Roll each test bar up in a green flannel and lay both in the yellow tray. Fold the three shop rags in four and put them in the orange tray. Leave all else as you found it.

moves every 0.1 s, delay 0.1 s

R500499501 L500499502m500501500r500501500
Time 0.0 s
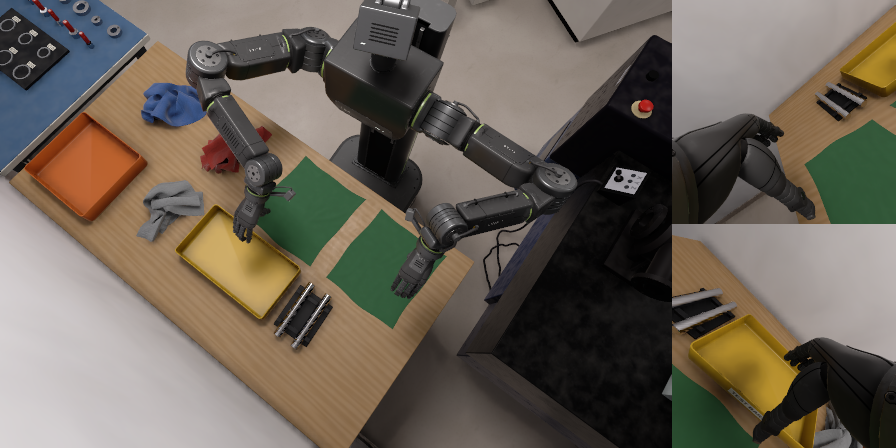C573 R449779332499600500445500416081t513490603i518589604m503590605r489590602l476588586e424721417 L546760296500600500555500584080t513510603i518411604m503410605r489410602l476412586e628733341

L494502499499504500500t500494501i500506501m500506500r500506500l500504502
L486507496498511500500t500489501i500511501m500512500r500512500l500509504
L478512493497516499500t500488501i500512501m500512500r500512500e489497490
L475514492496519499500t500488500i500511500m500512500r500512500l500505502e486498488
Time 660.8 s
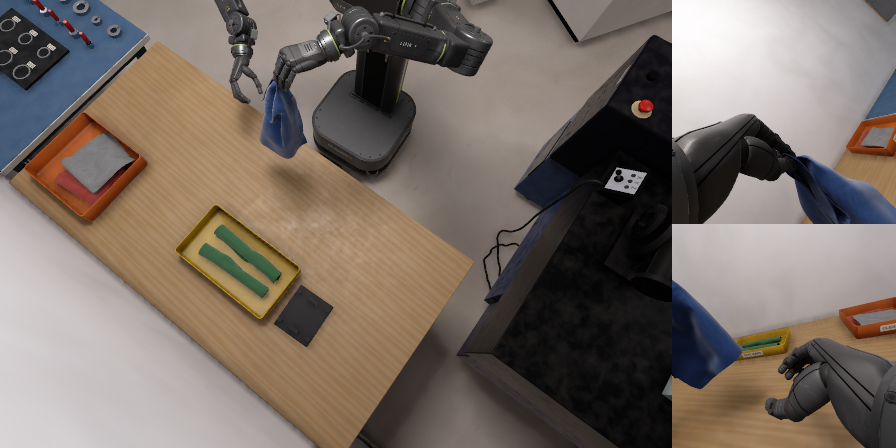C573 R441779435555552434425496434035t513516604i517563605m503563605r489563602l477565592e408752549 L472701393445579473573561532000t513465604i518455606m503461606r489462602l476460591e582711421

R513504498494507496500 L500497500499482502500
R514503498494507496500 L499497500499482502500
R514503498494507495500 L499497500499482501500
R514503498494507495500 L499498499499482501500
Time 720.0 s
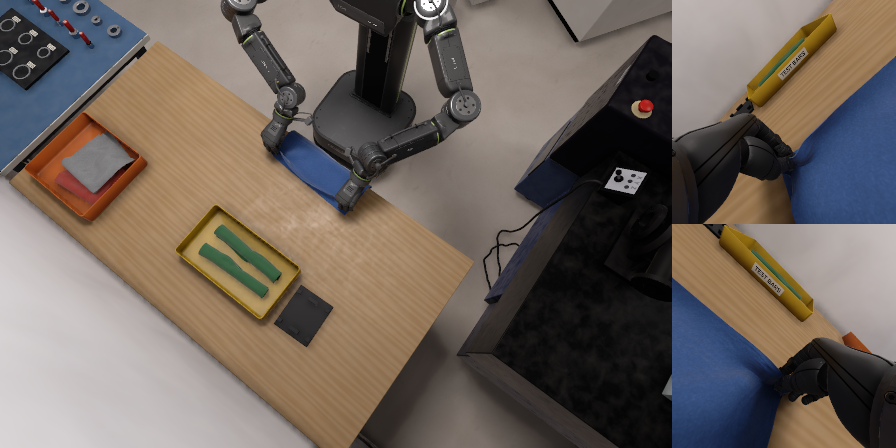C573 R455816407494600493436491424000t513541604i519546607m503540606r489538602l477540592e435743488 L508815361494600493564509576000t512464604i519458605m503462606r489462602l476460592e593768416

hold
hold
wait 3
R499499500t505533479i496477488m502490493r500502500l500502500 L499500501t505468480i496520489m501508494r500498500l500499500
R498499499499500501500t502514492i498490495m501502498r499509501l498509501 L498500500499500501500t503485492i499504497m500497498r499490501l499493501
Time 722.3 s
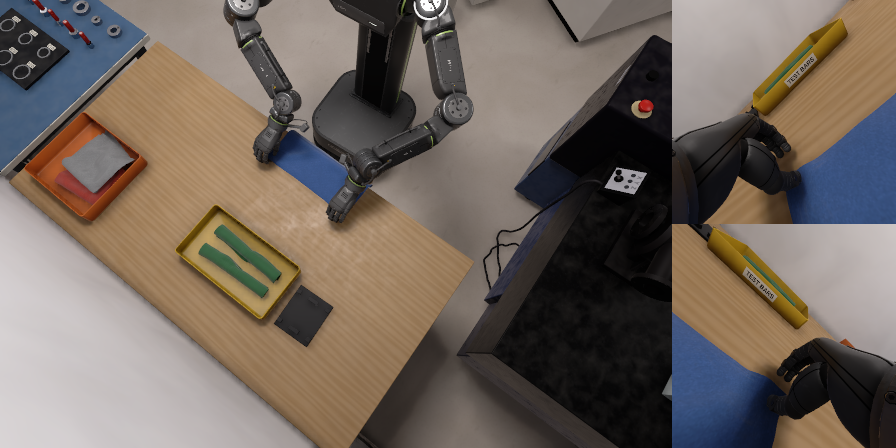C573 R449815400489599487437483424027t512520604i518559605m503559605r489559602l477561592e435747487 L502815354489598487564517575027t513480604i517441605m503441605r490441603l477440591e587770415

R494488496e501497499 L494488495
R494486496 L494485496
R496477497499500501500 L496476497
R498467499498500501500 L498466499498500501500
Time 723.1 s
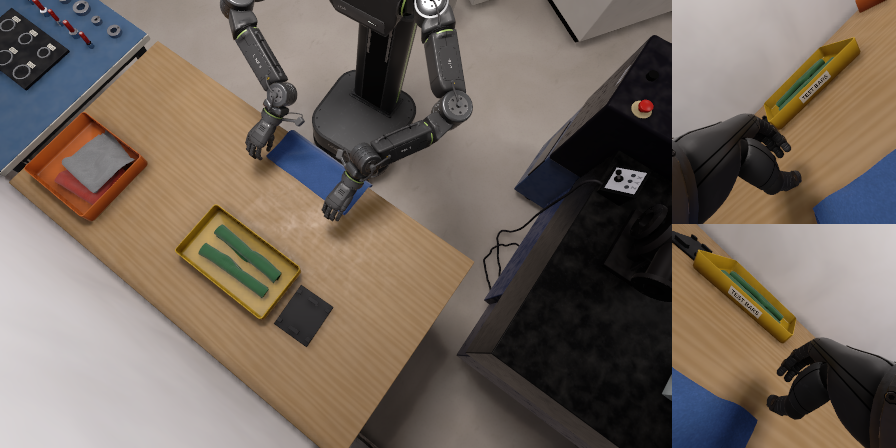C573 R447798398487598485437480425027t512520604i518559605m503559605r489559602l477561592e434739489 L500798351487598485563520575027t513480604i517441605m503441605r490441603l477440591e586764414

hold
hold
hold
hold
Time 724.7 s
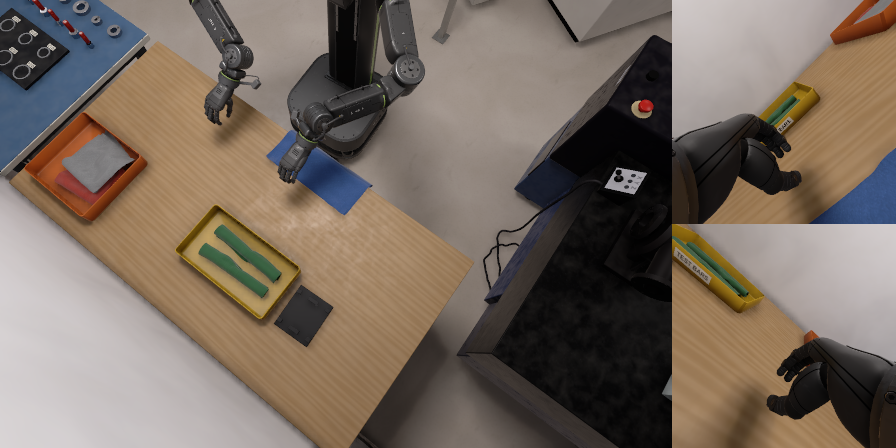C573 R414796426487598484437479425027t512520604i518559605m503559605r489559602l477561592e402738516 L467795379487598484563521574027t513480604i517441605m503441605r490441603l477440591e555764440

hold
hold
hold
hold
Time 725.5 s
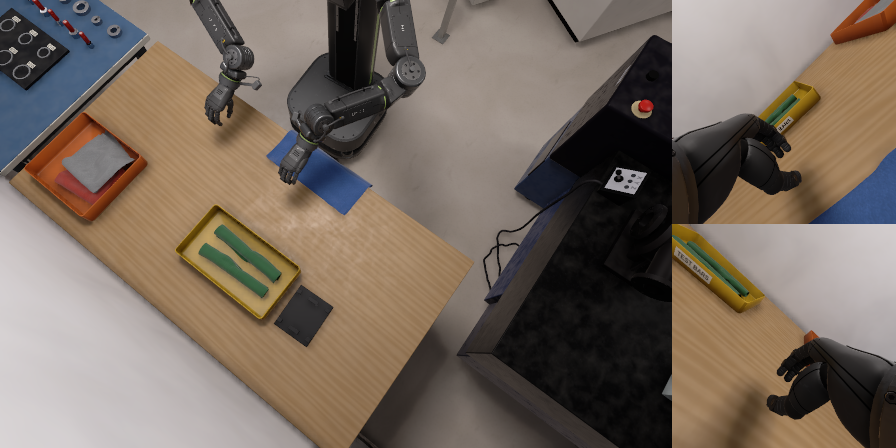C573 R415796425487598484437479425027t512520604i518559605m503559605r489559602l477561592e402738516 L468796378486598484563521574027t513480604i517441605m503441605r490441603l477440591e554764440

hold
R498497503497501496500t500494500i500507500m500506500r500507500l500506500 L504499512495498503500t500505500i500494500m500495500r500494500l500494500
R497495504495502492500t500488500i500512500m500512500r501512500l500512500 L508499523491495506500t500511500i500489500m500489500r500489500l500488500
R497494505493502488500t500486500i500514500m500514500r501513500l500512500 L511499531488494508500t500516500i500484500m500484500r500485500l501486500
R497493506492502487500m500509500r500509500 L511498534487493509500t500518500i500483500m500483500r500483499l501487498
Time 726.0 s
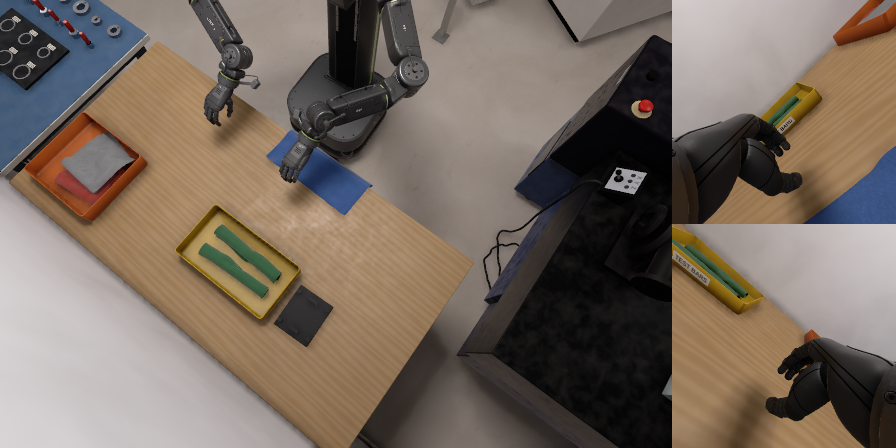C573 R414795425492598481435480427042t512512604i518567605m503567605r489567602l477570592e399739519 L470796382483596477560528575041t513487605i517433606m503433605r490433603l476431592e561766442

R496494506492502487500t500495500 L510499534487493509500t500515500i500486500m500486500r500486499l501490497
R495494505492502488500l500502500 L510499534487493509500l500494498
R496494505492503488500 L510500534487494509500
R496494505493503487500 L510499533487494509500r500499500l499498499
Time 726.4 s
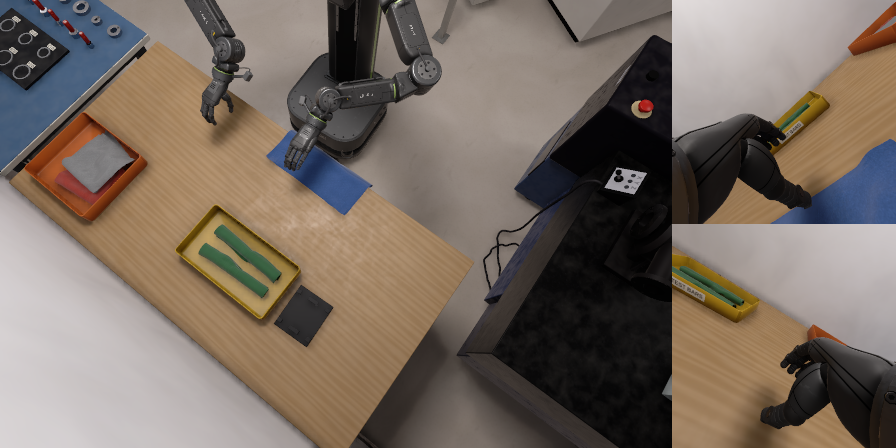C573 R414793426505596473431483430056t512505604i518574605m503573605r489574602l477575592e395740523 L473795392477590463551544574073t513504605i517417606m503418606r490418602l477419589e568770446

R497494505493502487500e489504514 L510500533487493509500
R496494505492502487500 L510500534486493509500e512514511
R497494505492503488500 L509504535486494509500e508516511
R498496505491504489500 L507507537485494508500e504519511
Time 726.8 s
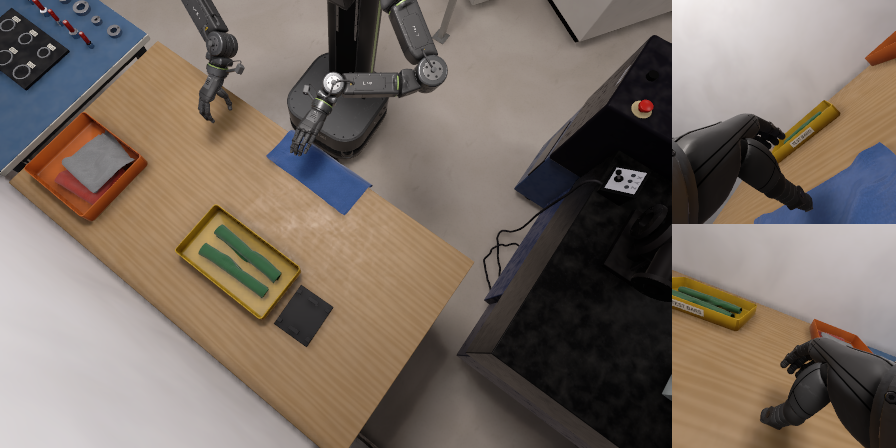C573 R413791427520591463426489433056t512505604i518574605m503573605r489574602l477574592e390742529 L477795404470578445538563568075t513505605i517417606m503417605r490417602l477420590e575776451

R498497505491504489500 L505510538484494507500
R498498505491504489500 L504512539484494507500
R499497504492504489500 L504512539484494507500e496539521
R499498504492504489500 L505513539484494507500e496545528
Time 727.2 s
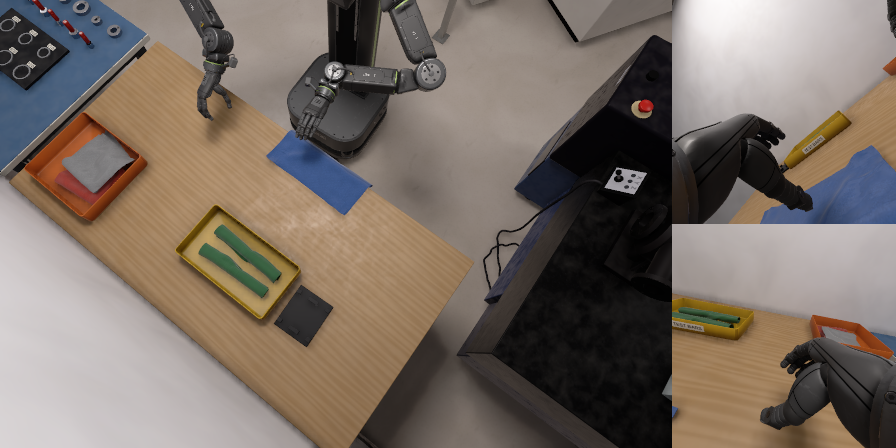C573 R412790428529583453422492438056t512505604i518574605m503573605r489574602l477574592e387746533 L479797416468563429527577557075t513505605i517417606m503417605r490417602l477420590e575785456

R499497504491505490500 L505513539484494507500e496548534
R499498505491505489500 L505512539484494507500e495546538
R499498504491505489500 L505513538484494507500e495544542
R499498504492504490500 L504515536484494506500e493541545
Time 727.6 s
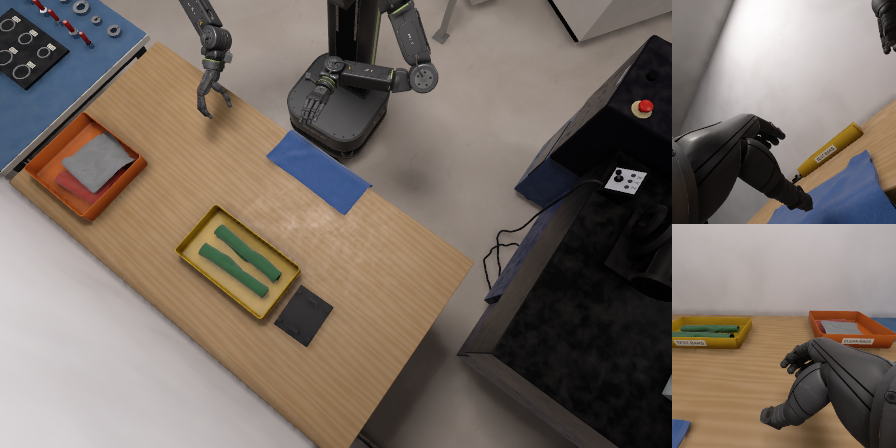C573 R412789429536575444418496443056t512505604i518574605m503573605r489574602l477574592e385749536 L480800427468548418518588545075t513505605i517417606m503417605r490417602l477420590e574797465

R500498503491504492500 L498523528484494506500e488539545
R500499503491504493500 L492532520485494505500e480537544
R500500502491504494500 L487539513485494504500e474534542
R500501502492503495500 L485541511486495503500e470530540
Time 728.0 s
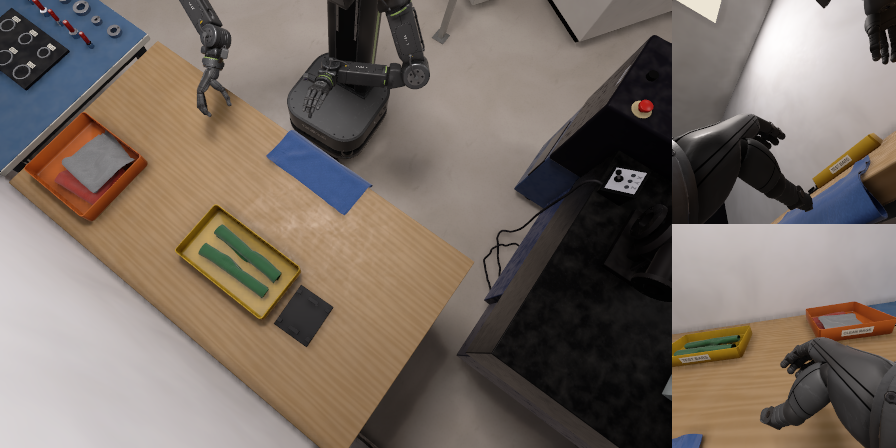C573 R412788429540565435415500447056t512505604i518574605m503573605r489574602l477574592e384754539 L480807437471530409508596528075t513505605i517417606m503417605r490417602l477420590e571811480

R500501502492504495500 L484541511486495503500e466526538
R500500502492504496500 L485539510487496503500e465522534
R500500502494503497500 L490527508e474514523
R501500501 L495514505496499501500
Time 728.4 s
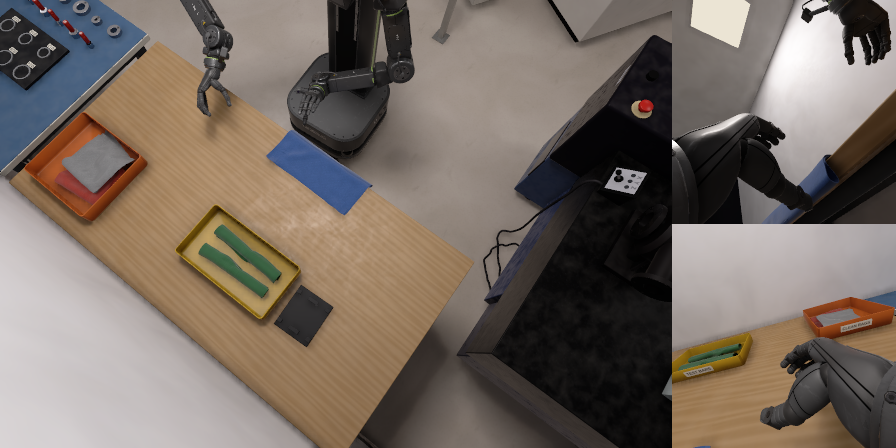C573 R412788430541555427412500452056t512505604i518574605m503573605r489574602l477574592e383760542 L474822441477510403503599510075t513505605i517417606m503417605r490417602l477420590e557821495

hold
hold
hold
hold
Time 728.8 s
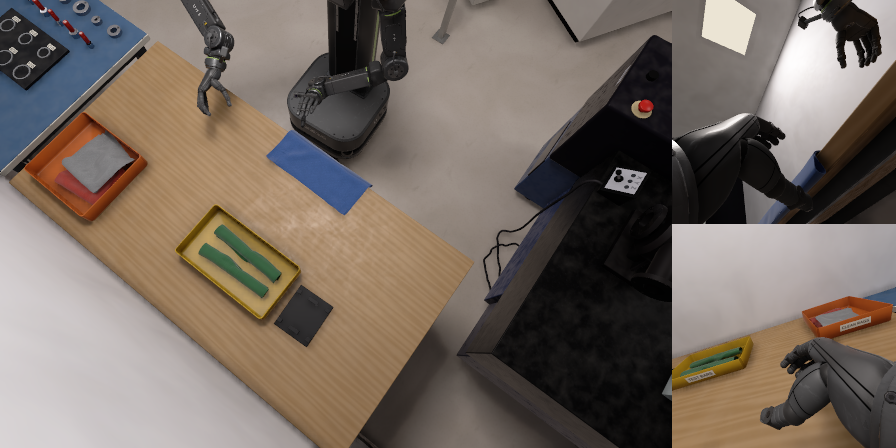C573 R412788430540553425412500452056t512505604i518574605m503573605r489574602l477574592e383760542 L473824441477508403502600508075t513505605i517417606m503417605r490417602l477420590e556822496

hold
hold
R502500500 L501500499
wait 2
R501499500
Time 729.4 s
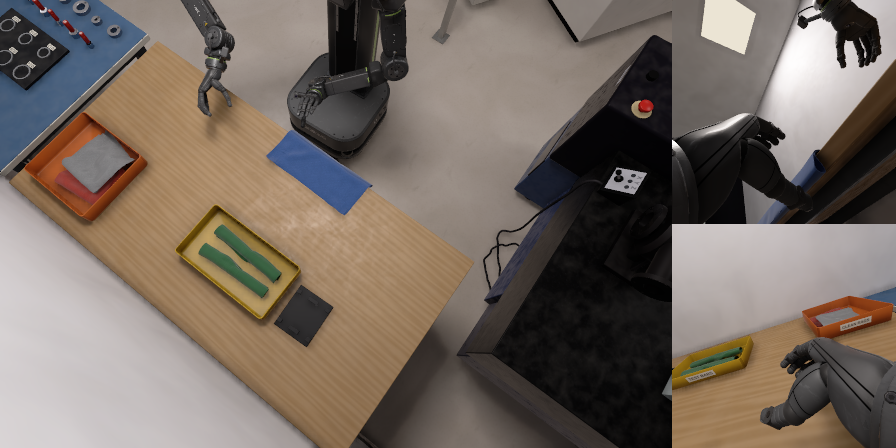C573 R412789429540553425412500452056t512505604i518574605m503573605r489574602l477574592e384761541 L474824441477508403502600508075t513505605i517417606m503417605r490417602l477420590e556822496

L501499501
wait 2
L498500492e495501501
L495502483e490502502
L492503476e486503503
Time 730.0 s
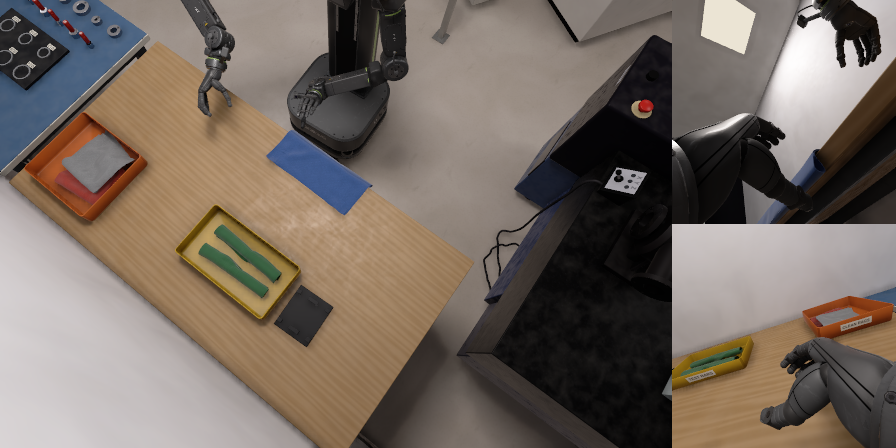C573 R413789429540553425412500452056t512505604i518574605m503573605r489574602l477574592e384761541 L473824438477508403502600508075t513505605i517417606m503417605r490417602l477420590e555822496

L492503475e484503503
L492501476e484503503
L493499478e484503502
L493498479e486501498
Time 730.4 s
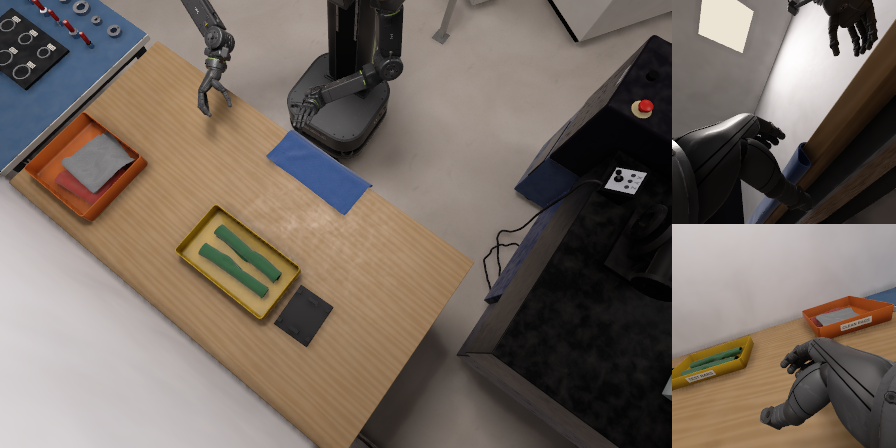C573 R412789429540553425412500452056t512505604i518574605m503573605r489574602l477574592e384761541 L470825430478508403502600508075t513505605i517417606m503417605r490417602l477420590e549823497

L493497480
L495494486
L498490494
L502487502
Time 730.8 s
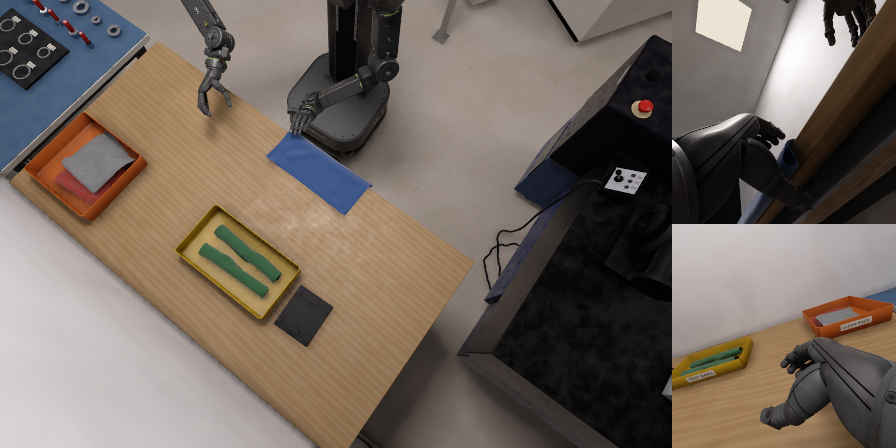C573 R412789429540553425412500452056t512505604i518574605m503573605r489574602l477574592e384761541 L468824424477508403502600508075t513505605i517417606m503417605r490417602l477420590e546823496

L505487507
L507487510
L508486511
L507487510
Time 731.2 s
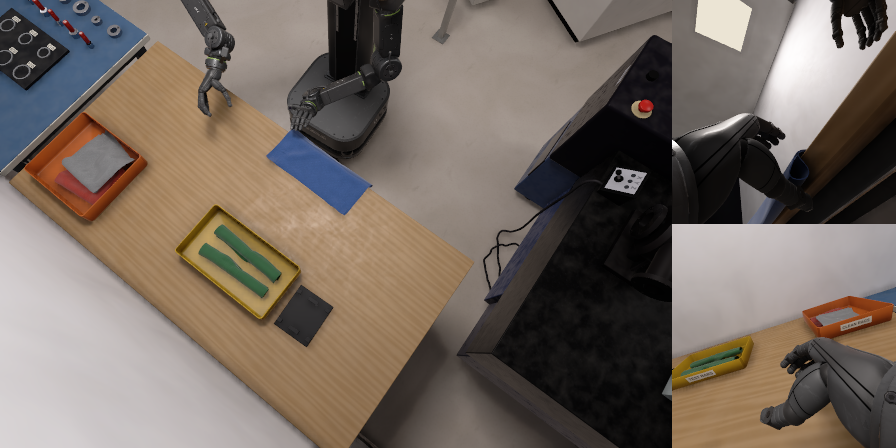C573 R412789429540553425412500452056t512505604i518574605m503573605r489574602l477574592e384761541 L470819427477509403502600508075t513505605i517417606m503417605r490417602l477420590e550823497

L506488509
L505490507
L505491506
L503493504
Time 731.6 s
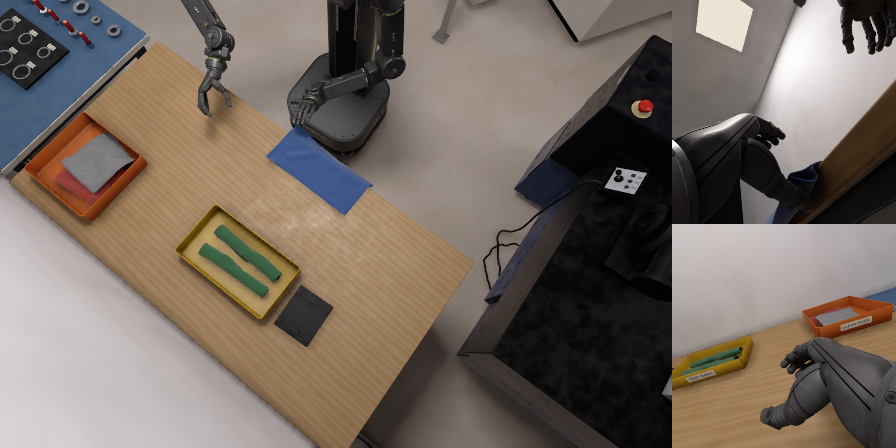C573 R412789429540553425412500452056t512505604i518574605m503573605r489574602l477574592e384761541 L471816429477509403502600508075t513505605i517417606m503417605r490417602l477420590e552823499

L502496503
hold
hold
hold
L501500501t500495500i500504500m500504500r500506500l500506502
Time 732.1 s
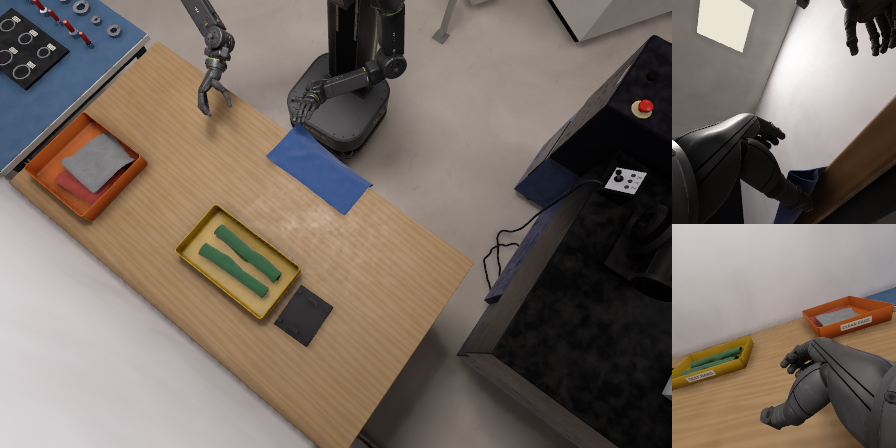C573 R412789429540553425412500452056t512505604i518574605m503573605r489574602l477574592e384761541 L472815430477508403502600508075t513505605i517417606m503417605r490417602l477420590e553823499

L501501501
L501502501m500505500r500506500l500506501
L501502501t500496500i500503500m500505500r500506500l499503500
L501502501t500496500i500503500m500505500r500506500l499501499
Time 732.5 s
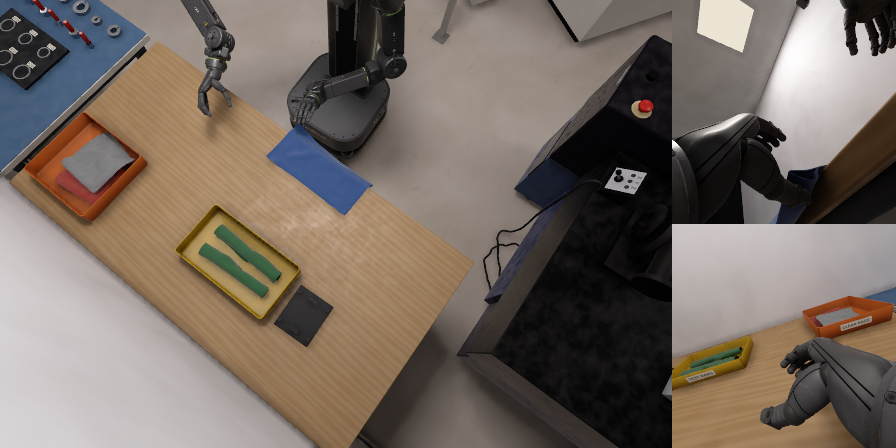C573 R412789429540553425412500452056t512505604i518574605m503573605r489574602l477574592e384761541 L472815430477508403502600508065t513499605i517421606m503422605r490424602l478430593e553823499

Lt500496500i500503500m500505500r500505500l499499499
L501502501t500496500i500503500m500505500r500505500l499498498
Lt500496500i500503500m500505500r500505500
L501502501t500496500i500503500m500505500r500505500
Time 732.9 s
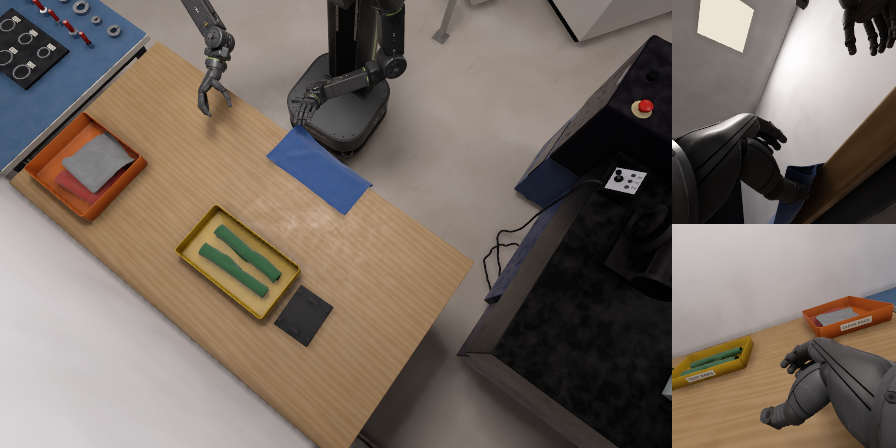C573 R412789429540553425412500452056t512505604i518574605m503573605r489574602l477574592e384761541 L472816430477508403502600508055t513495605i517425606m503429605r490431602l477431592e553823499

Lt500496500i500503500m500505500r500505500l500502499
L501502501t500496500i500504500m500505500r500505500l500505500
Lt500496500m500505500r500505500l500506500
L501502501t500496500i500504500m500505500r500505500l500506500
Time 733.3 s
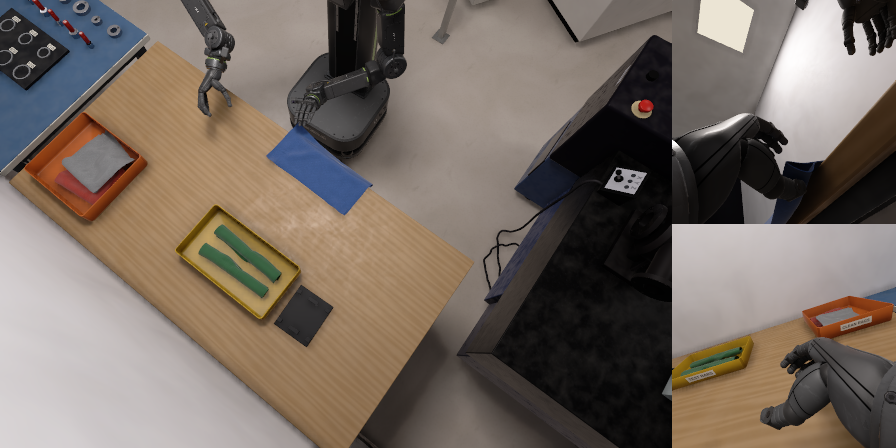C573 R412789429540553425412500452056t512505604i518574605m503573605r489574602l477574592e384761541 L472817430477508403502600508045t513490605i517429606m503435606r490437602l477435592e553823499

L501502501t500496500i500504500m500506500r500505500l500506500
L501502501t500496500i500504500m500506500r500505500l500506500
L501502500t500495500i500505500m500506500r500504500l500505500
L501502500t500495500i500505500m500506500r500504500l500505500
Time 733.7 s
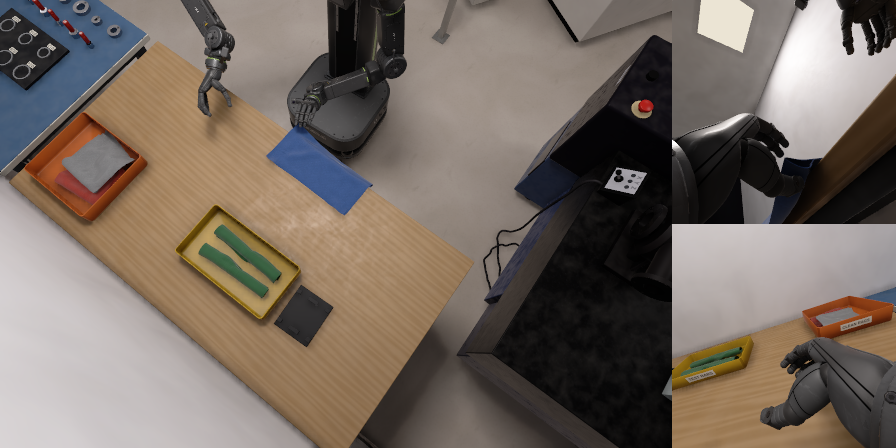C573 R412789429540553425412500452056t512505604i518574605m503573605r489574602l477574592e384761541 L472818430477508403502600508036t513486605i517433606m503441606r490442602l477441592e553823499

Lt500495500i500506500m500506500r500504500l500505500
L501501501t500495500i500506500m500506500r500504500l500505500
L501501501t500495500i500506500m500506500r500504500l500505500
L501502501t500494500i500506500m500506500r500504500l500505500
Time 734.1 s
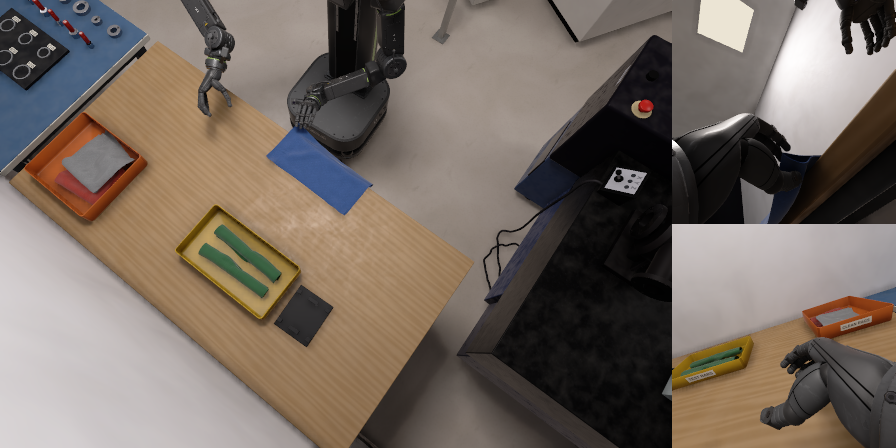C573 R412789429540553425412500452056t512505604i518574605m503573605r489574602l477574592e384761541 L472818430477508403502600508023t513480605i517441606m503448606r490447602l476447592e553823499

L501502501t500494500i500507500m500506500r500504500l501505500
Lt500494500i500507500m500506500r500504500l501505500
Lt500494500i500507500m500506500r500504500l500505500
Lt500494500i500507500m500506500r500505500l500505500
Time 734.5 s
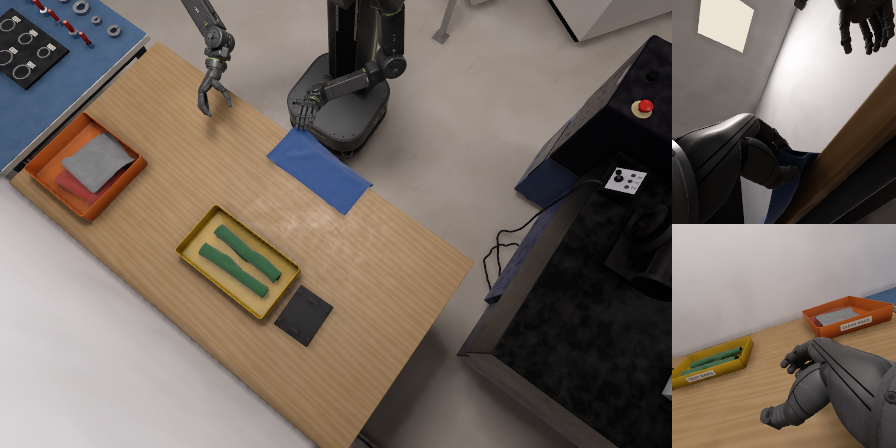C573 R412789429540553425412500452056t512505604i518574605m503573605r489574602l477574592e384761541 L472819430477508403502600508007t513473605i517450606m503456606r490453602l477454592e553823499

Lt500494499i500507499m500506499r500505500l500505500
Lt500494499i500507499r500505500l500504500
Lt500494500i500506499r500505500
Li500506499r500505500
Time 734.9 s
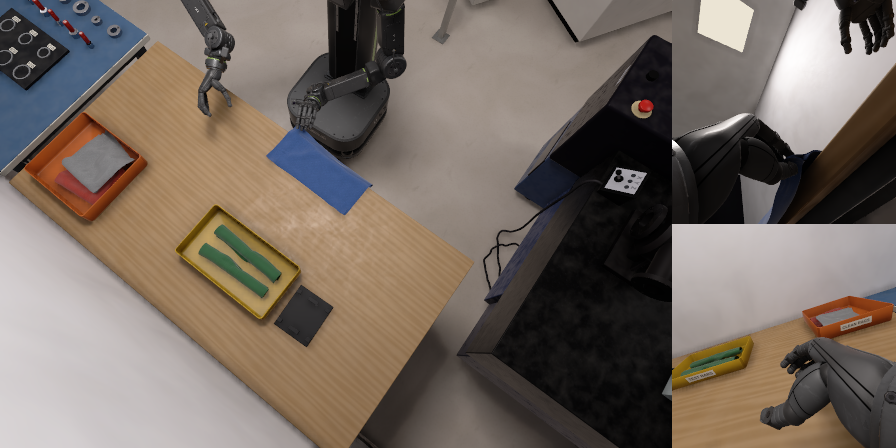C573 R412789429540553425412500452056t512505604i518574605m503573605r489574602l477574592e384761541 L472819430477508403502600508000t513470605i517455606m503460606r490458602l476459592e553823499

Lt500496499
Lt501481493i499511496m501507497
Lt504467483i498518491m502510494
Lt506458474i497523487m502513492
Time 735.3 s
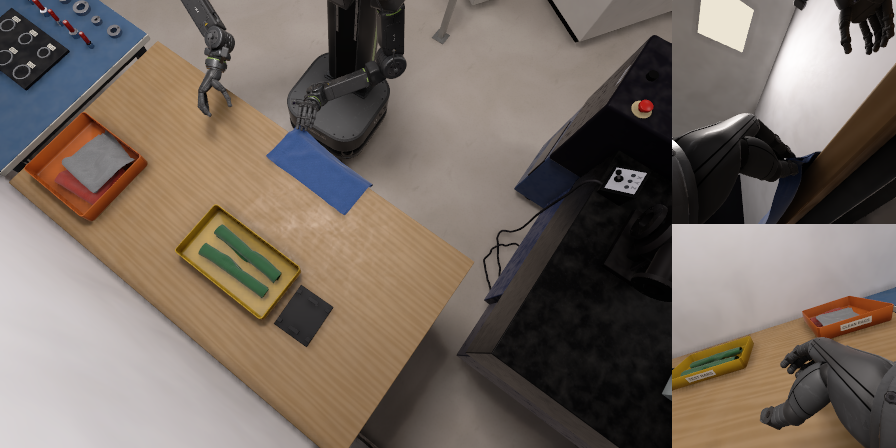C573 R412789429540553425412500452056t512505604i518574605m503573605r489574602l477574592e384761541 L472819430477508403502600508000t513469606i518457606m502461606r490462602l476460592e553823499

hold
hold
hold
hold
hold
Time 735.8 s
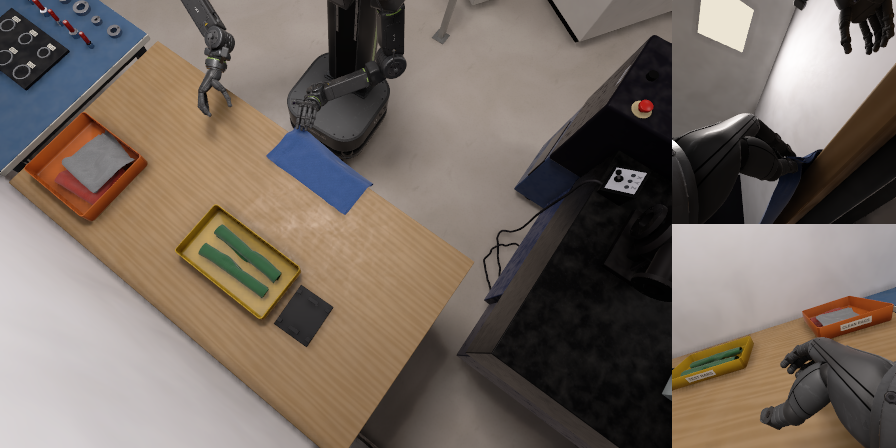C573 R412789429540553425412500452056t512505604i518574605m503573605r489574602l477574592e384761541 L472819430477508403502600508000t514468605i519457606m503461606r490462602l476460592e553823499

hold
hold
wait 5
L499492500502501500500
L498484500505502499500
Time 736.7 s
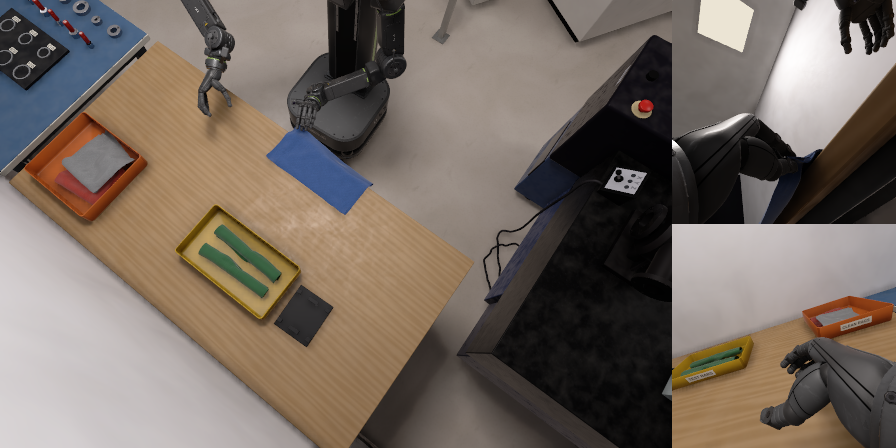C573 R412789429540553425412500452056t512505604i518574605m503573605r489574602l477574592e384761541 L472818430477509403502600509000t514468605i519457606m503461606r490462602l476460592e553823499

L498478500506502499500
L498476500506502498500
L498476499506502498500
L497476498507502498500
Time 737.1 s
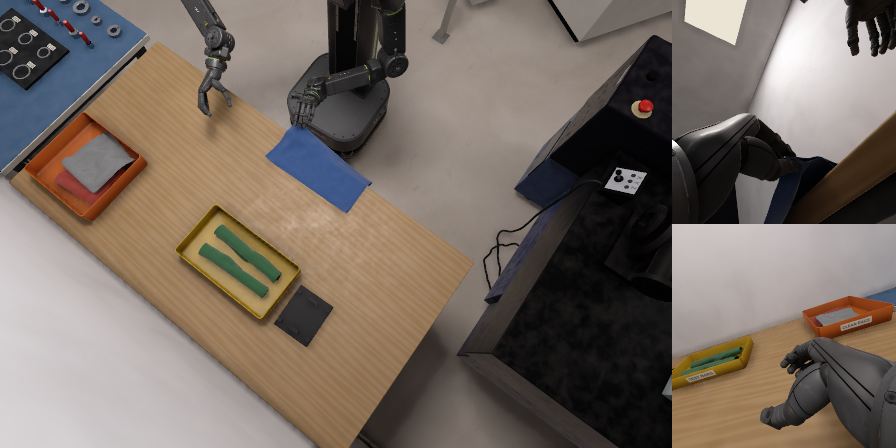C573 R412789429540553425412500452056t512505604i518574605m503573605r489574602l477574592e384761541 L471811430475517405505599516000t514468605i519457606m503461606r490462602l476460592e555823501

L494475496509505498500
L491474493510509498500e498501502
L490472492511512497500
L489472491512513497500
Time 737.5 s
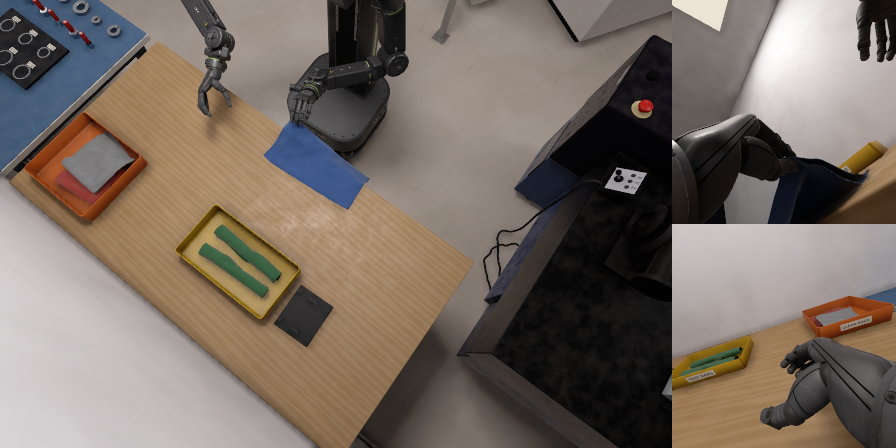C573 R412789429540553425412500452056t512505604i518574605m503573605r489574602l477574592e384761541 L468803428468529410509596528000t514468605i519457606m503461606r490462602l476460592e554823502

L488471492512513497500
L488470492512513497500
L488470492512513497500
L488471491513514497500
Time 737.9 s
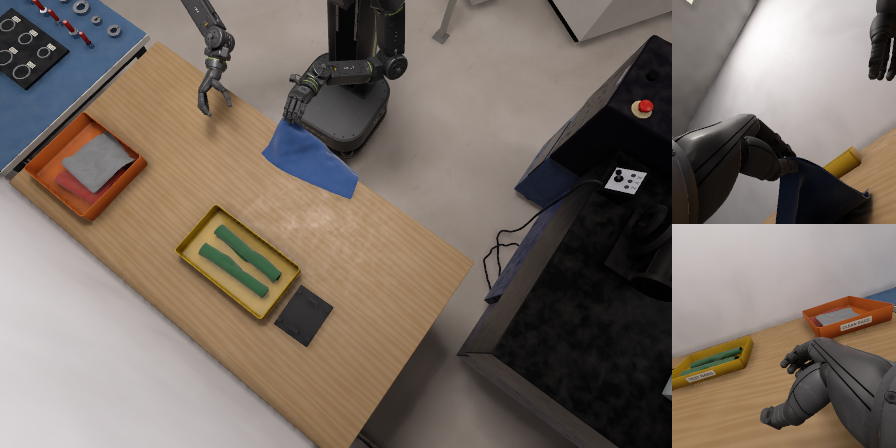C573 R412789429540553425412500452056t512505604i518574605m503573605r489574602l477574592e384761541 L464795425458542419517591538000t514468605i519457606m503461606r490462602l476460592e553823498

L487472491513514497500
L487473491513514496500
L486475490513513496500
R500499501 L485477489512513495500
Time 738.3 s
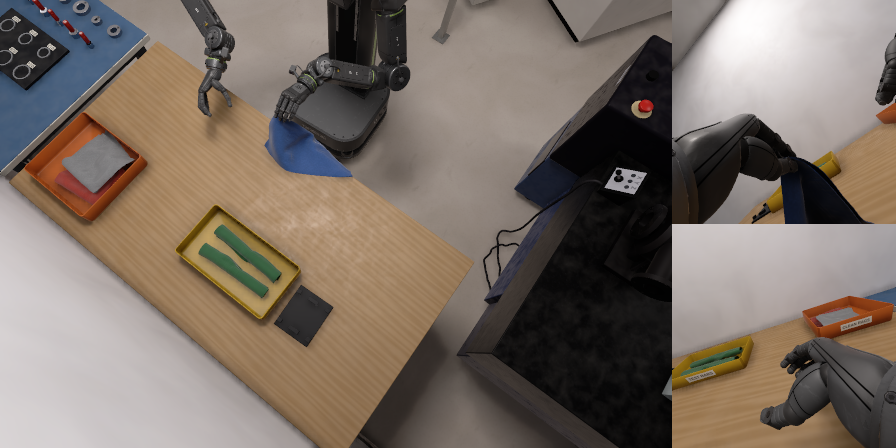C573 R413789429540553425412500452056t512505604i518574605m503573605r489574602l477574592e384761541 L458785421447557437529582549000t514467605i519457606m503461606r490462602l476460592e553814477

L484479488512513495500
L483479487512513494500
L483479486512513494500
L483479486512513494500
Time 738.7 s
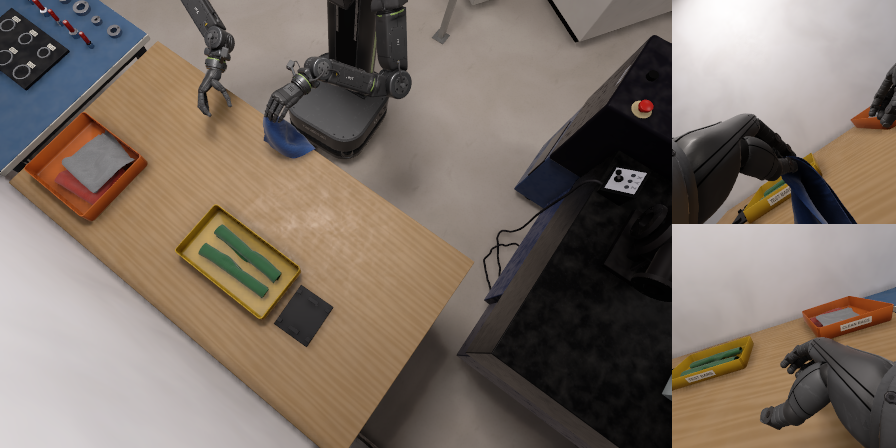C573 R412789429540553425412500452056t512505604i518574605m503573605r489574602l477574592e384761541 L452778417443568454542572555000t514467605i519457606m503461606r490462602l476460592e551803462

L484480486512512495500
L484480486513512495500
L483480486513512495500
L482479486512513495500
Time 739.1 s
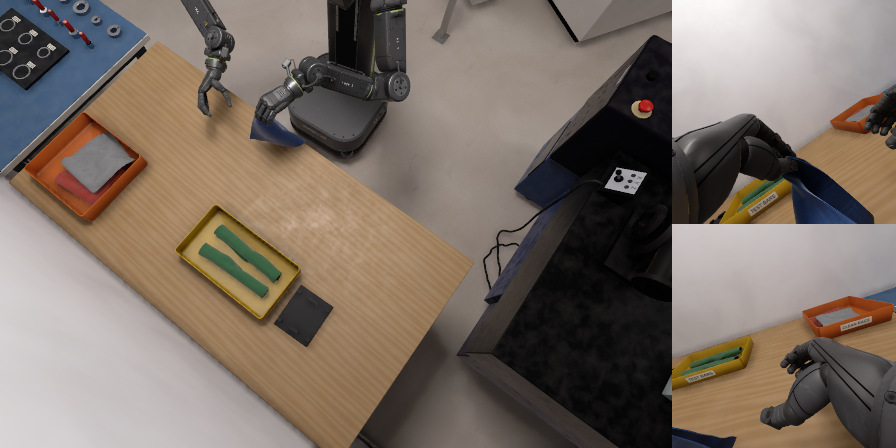C573 R412789429540553425412500452056t512505604i518574605m503573605r489574602l477574592e384761541 L446772413443577473555560558000t514467605i519456606m503461606r490462602l476460592e547792451

L482479486512513495500
L482479486512512495500i496524487
L483479486512512495500
L484481487511511495500
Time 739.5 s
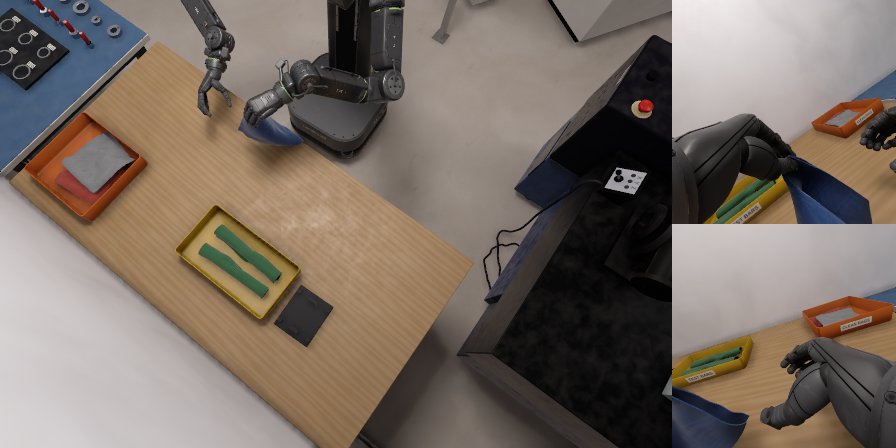C573 R412789429540553425412500452056t512505604i518574605m503573605r489574602l477574592e384761541 L440766409445583491566550556000t514466605i519456606m503461606r490462602l476460592e542783446

L488486491508508497500
hold
hold
hold
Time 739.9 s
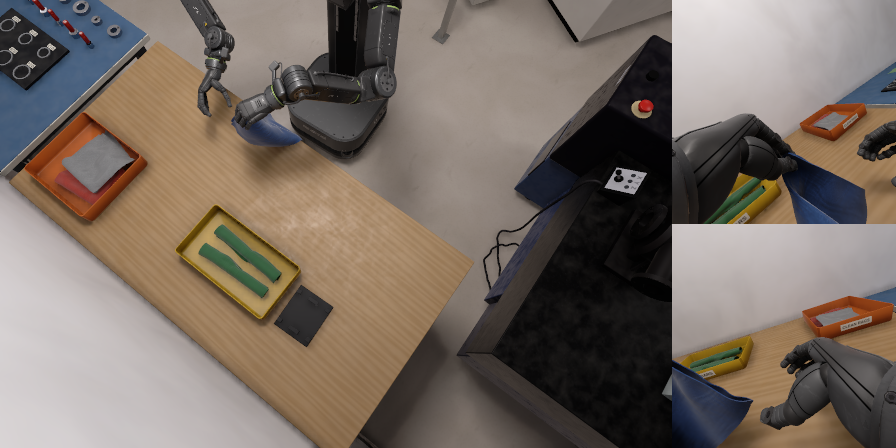C573 R412789429540553425412500452056t512505604i518574605m503573605r489574602l477574592e384761541 L436762406448585503573542554000t514466605i519455606m503461606r490462602l476460592e534775442

hold
hold
hold
hold
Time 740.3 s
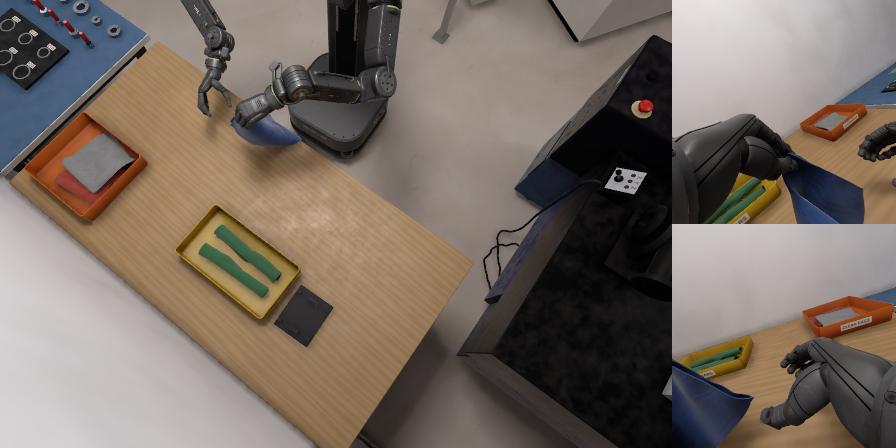C573 R412789429540553425412500452056t512505604i518574605m503573605r489574602l477574592e384761541 L437762406448585503572543554000t514466605i519455606m503461606r490462602l476460592e534775443

hold
hold
hold
hold
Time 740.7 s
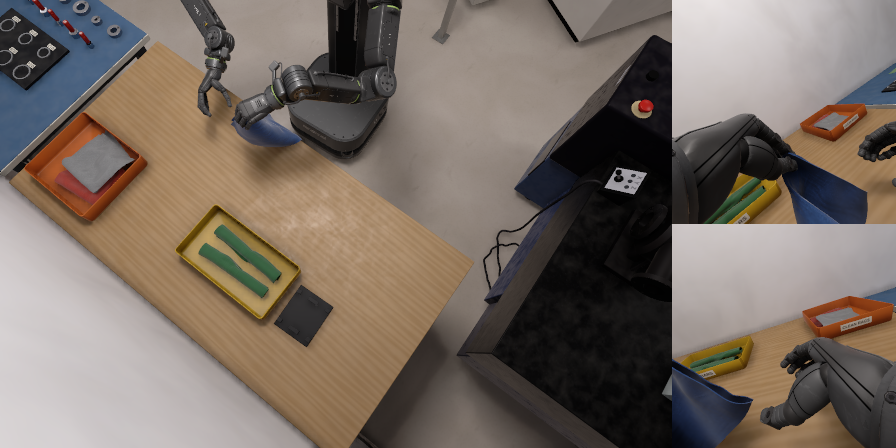C573 R412789429540553425412500452056t512505604i518574605m503573605r489574602l477574592e384761541 L437762406448585503572543554000t514466605i519455606m503461606r490462602l476460592e534775443

hold
hold
hold
hold
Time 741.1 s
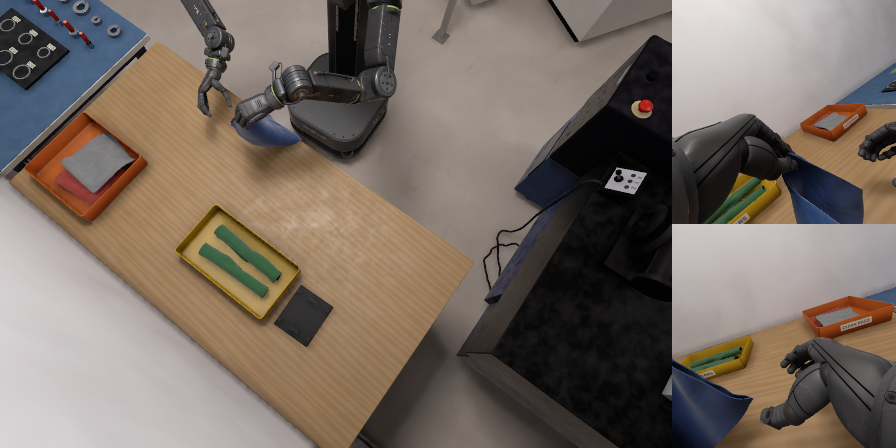C573 R412789429540553425412500452056t512505604i518574605m503573605r489574602l477574592e384761541 L437762406448585503572543554000t514466605i519455606m503461606r490462602l476460592e534775443

hold
hold
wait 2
R504499498500495500500t500505500i500495500m500495500r500495500l500497500
R508499494500491500500t501511500m500497500l500497500
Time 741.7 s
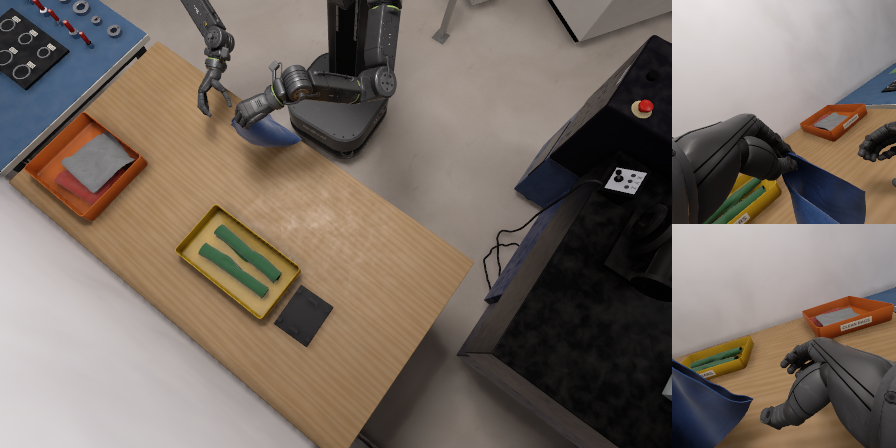C573 R412789429541553426412500452056t512505604i518574605m503573605r489574602l477574592e384761541 L437762406448585503572543554000t514466605i519455606m503461606r490462602l476460592e534775443

R510499491500488500500t500503500i500498500r500498500l499501499
R511499491500487500500t500505500i500497500m500498500r500499500l499501499
R511499491500486500500t500498500i500499500l499501499
R511499491500487500500t500499500m500499500l500498499
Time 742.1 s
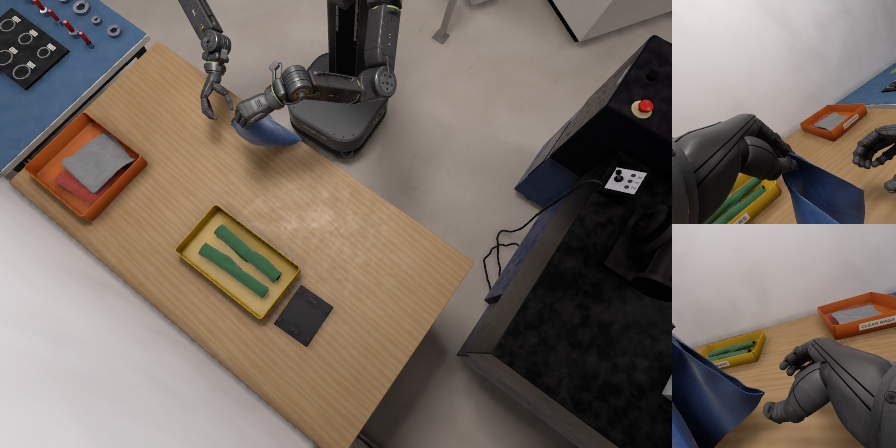C573 R416789426551553432420500440045t513512604i518569605m503569605r489570602l478569593e384759540 L437762406448585503572543554000t514466605i519455606m503461606r490462602l476460592e534775443

R511501492500489500500l499503499e504491490
R511502492499492500500l499504499e505494489
R511504493499493500500
R511504493500494500500
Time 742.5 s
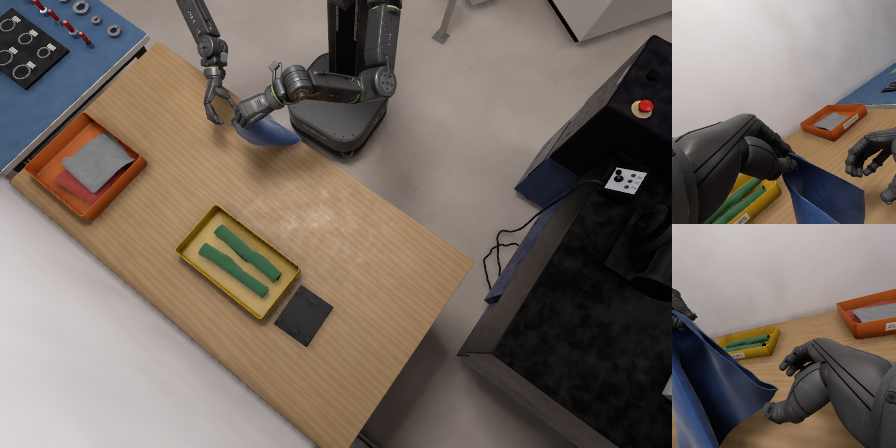C573 R421790423560553440429500430046t513510604i518568605m503569605r489569602l478568594e386756536 L437762406448585503572543554000t514466605i519455606m503461606r490462602l476460592e534775443

R511504493500494500500
R511505493500495500500
R511506493500495500500
R510505493500495500500
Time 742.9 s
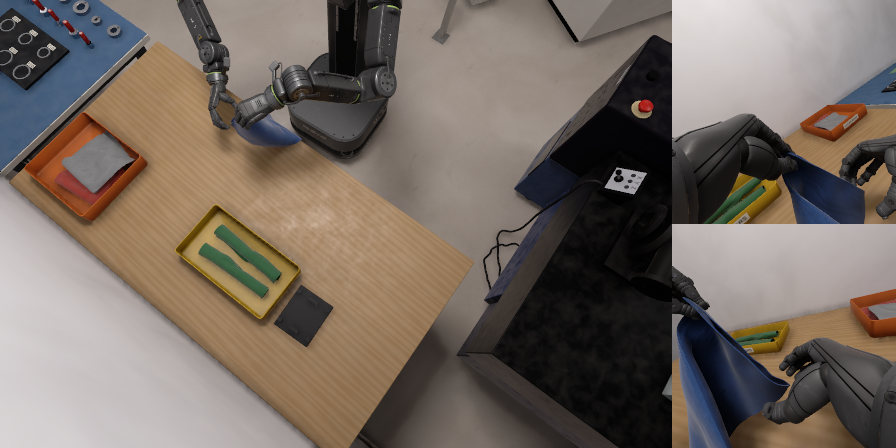C573 R424792420564553444434500425046t513510604i518568605m503569605r489569602l478568594e388756532 L437762406448585503572543554000t514466605i519455606m503461606r490462602l476460592e534775443

R508503495500496500500
hold
hold
hold
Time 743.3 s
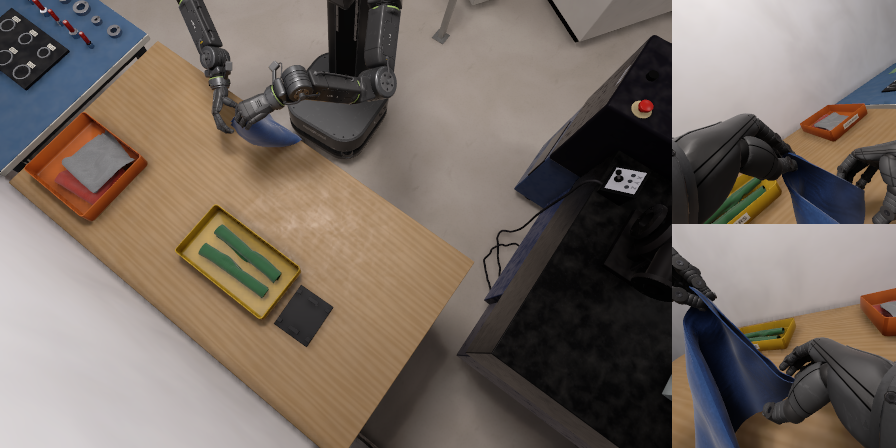C573 R426793418566553446437500423046t513510604i518568605m503569605r489569602l478568594e389755530 L437762406448585503572543554000t514466605i519455606m503461606r490462602l476460592e534775443

hold
hold
R500499502
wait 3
Rt500503500i500497500m500497500r500497500l499505498
Rt500505500i500495500m500495500r500495500l499503498
